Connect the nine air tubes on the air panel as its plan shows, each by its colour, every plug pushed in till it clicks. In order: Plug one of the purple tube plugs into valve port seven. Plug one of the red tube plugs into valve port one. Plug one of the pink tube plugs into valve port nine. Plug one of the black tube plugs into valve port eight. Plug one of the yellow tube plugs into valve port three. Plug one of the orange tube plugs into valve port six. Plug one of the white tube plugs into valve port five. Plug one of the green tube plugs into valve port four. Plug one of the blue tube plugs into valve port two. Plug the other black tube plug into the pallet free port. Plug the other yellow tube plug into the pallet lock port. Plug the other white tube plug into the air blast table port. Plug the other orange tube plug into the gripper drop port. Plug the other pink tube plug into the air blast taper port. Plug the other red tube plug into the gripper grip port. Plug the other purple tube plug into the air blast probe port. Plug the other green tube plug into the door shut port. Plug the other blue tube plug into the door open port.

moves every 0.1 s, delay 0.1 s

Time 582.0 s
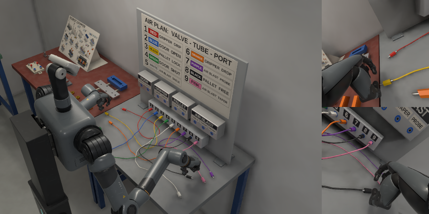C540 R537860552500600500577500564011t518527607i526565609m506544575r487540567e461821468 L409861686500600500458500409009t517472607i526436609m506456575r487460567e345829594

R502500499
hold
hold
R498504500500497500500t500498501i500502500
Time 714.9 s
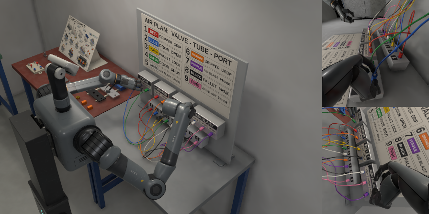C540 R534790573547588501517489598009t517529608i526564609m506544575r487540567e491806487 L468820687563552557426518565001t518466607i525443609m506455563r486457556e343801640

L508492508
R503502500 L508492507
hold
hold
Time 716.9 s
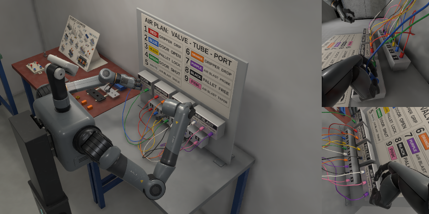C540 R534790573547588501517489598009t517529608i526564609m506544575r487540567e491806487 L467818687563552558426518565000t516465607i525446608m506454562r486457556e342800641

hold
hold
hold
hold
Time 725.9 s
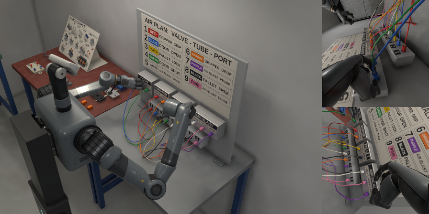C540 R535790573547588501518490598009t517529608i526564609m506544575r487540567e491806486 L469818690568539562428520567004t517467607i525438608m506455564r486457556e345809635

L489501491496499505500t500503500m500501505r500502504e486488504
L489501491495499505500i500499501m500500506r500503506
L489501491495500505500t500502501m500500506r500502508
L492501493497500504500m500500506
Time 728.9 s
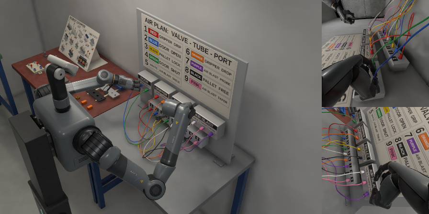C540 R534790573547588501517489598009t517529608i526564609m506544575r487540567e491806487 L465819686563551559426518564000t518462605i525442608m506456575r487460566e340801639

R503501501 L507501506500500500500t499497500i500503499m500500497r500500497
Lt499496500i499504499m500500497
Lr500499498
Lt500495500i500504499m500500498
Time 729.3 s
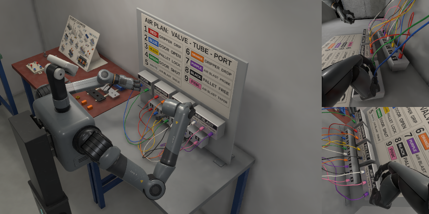C540 R534789573547588501517489598009t517529608i526564609m506544575r487540567e491806487 L465819686563551558426518565000t519462605i525443607m506456570r487460563e340801639

L506501506t499498501i500502499m500500501r500499500
L505501505t499504502i500497501m500500503r500500503
L504500504t499509503i501494502m500500505r500501505
R502502502 L501499502499499501500t498510503i500493502m500500504
L498496499498499502500t498510504i501493503
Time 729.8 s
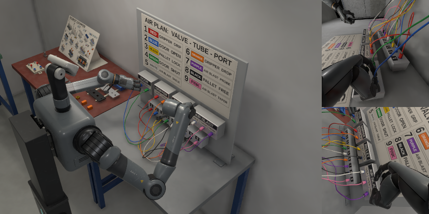C540 R534790573547588501518489598009t517529608i526564609m506544575r487540567e491806487 L466819686563551558426518565000t519463605i525442607m506456572r487459565e340801639

L494492496497500504500t497509503i500496501
R499500501 L486485490494498506500t499502501i500499500
L480479485490495508500t500499499i500501499
R499499500 L478475479487492511500
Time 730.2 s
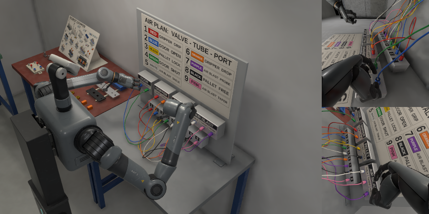C540 R535790573547588501518490598009t517529608i526564609m506544575r487540567e491807486 L463815684560557556424517563011t517474608i526435609m506456575r487460567e336793643

L481472474486490513500
L489469469484488514500t500499500
R501500499 L497466465483487514500e508432506
R501500498 L507465465484486512500e516471508
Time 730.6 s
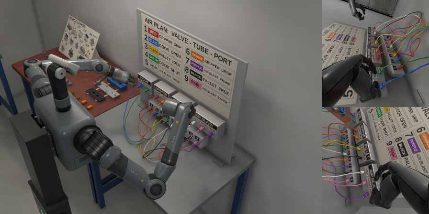C540 R535790574547588501518489598009t517529608i526564609m506544575r487540567e491806487 L455804672540577549413515548009t517472607i525436609m506456575r487460567e330759648

L515468468486484509500e525502514
L522476478492482505500e534517519
L527486486499483502500e540528519
L526493488503489500500e544556513
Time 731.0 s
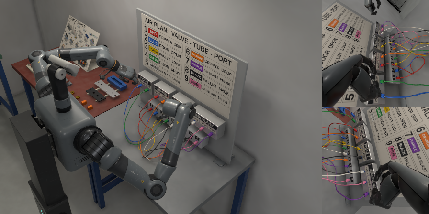C540 R535790573547588501518489598009t517529608i526564609m506544575r487540567e491806486 L459792658519590540403509524008t517471607i525436609m506456575r487460567e340755653

L518497494503492499500e539579502
L506499501501494498500e523558494
L499501503500497499500e508524495
hold
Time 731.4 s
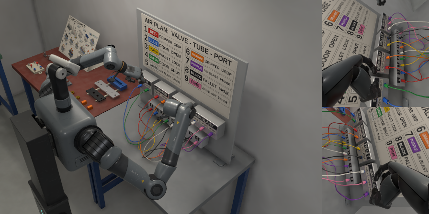C540 R535790573547588501518490598009t517529608i526564609m506544575r487540567e491807487 L467790656514588545401510511008t517471607i525436609m506456575r487460567e356779656

L499500500
hold
hold
hold
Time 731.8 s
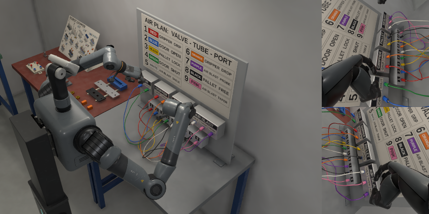C540 R535790573547588501518489598009t517529608i526564609m506544575r487540567e491806487 L466790657514588545401510510008t517471607i525436609m506456575r487460567e356781655

hold
hold
hold
hold
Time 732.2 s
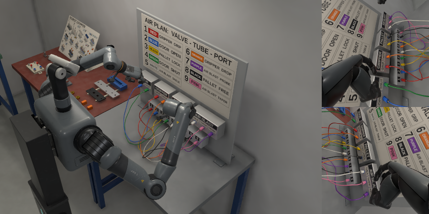C540 R535790573547588501518489598009t517529608i526564609m506544575r487540567e491806487 L466790657514588545401510510008t517471607i525436609m506456575r487460567e356781655

hold
hold
hold
hold
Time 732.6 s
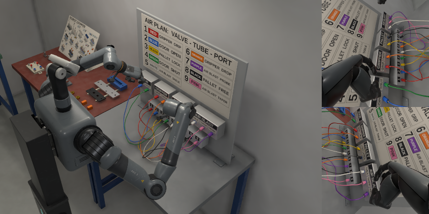C540 R535790573547588501518489598009t517529608i526564609m506544575r487540567e491806487 L466790657514588545401510510008t517471607i525436609m506456575r487460567e356781655

hold
hold
hold
hold
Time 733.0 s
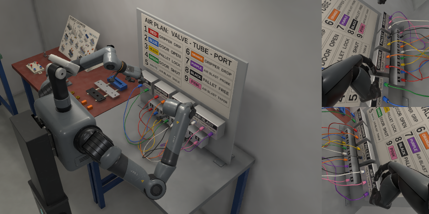C540 R535790573547588501518489598009t517529608i526564609m506544575r487540567e491806487 L466790657514588545401510510008t517471607i525436609m506456575r487460567e356781655

done
